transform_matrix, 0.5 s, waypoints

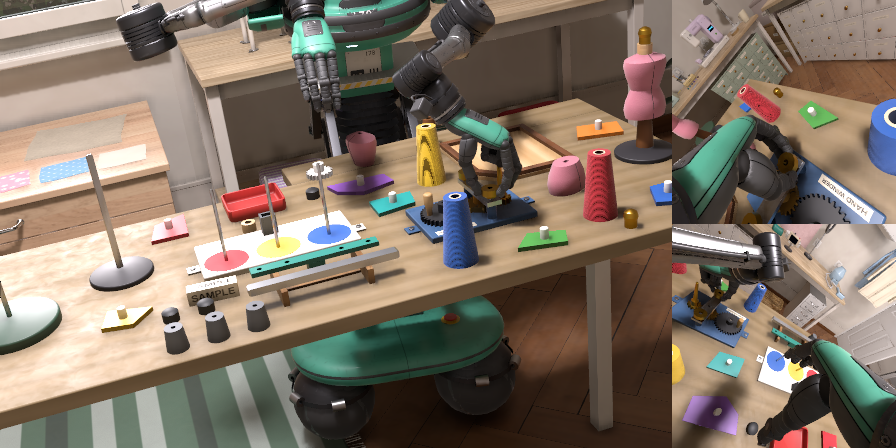R 451 -95 205, 1 -1 -100, 100 0 1, 96, tips 15 -12 123, 21 106 124, 4 106 125, -13 107 122, -28 104 102. L 666 129 67, 1 -1 -100, -33 -94 1, 21, tips 15 -28 124, 24 -64 125, 6 -65 125, -10 -43 56, -22 -42 51. Camera 2001 -187 671, -91 4 -42, 11 98 -14
right matrix: 0.004 1.000 0.012 0.451 1.000 -0.004 -0.007 -0.095 -0.007 0.013 -1.000 0.205; gripper: 0.096; thumb: 0.015 -0.012 0.123; index: 0.021 0.106 0.124; middle: 0.004 0.106 0.125; ring: -0.013 0.107 0.122; little: -0.028 0.104 0.102
left matrix: 0.942 -0.335 0.014 0.666 -0.334 -0.942 -0.014 0.129 0.018 0.009 -1.000 0.067; gripper: 0.021; thumb: 0.015 -0.028 0.124; index: 0.024 -0.064 0.125; middle: 0.006 -0.065 0.125; ring: -0.010 -0.043 0.056; little: -0.022 -0.042 0.051

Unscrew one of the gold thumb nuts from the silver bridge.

right matrix: 0.004 1.000 0.012 0.452 1.000 -0.004 -0.006 -0.095 -0.006 0.012 -1.000 0.205
left matrix: 0.691 -0.723 0.006 0.665 -0.723 -0.691 -0.009 0.130 0.011 0.002 -1.000 0.066; gripper: 0.027; thumb: 0.014 -0.025 0.124; index: 0.024 -0.068 0.125; middle: 0.007 -0.068 0.125; little: -0.021 -0.042 0.051
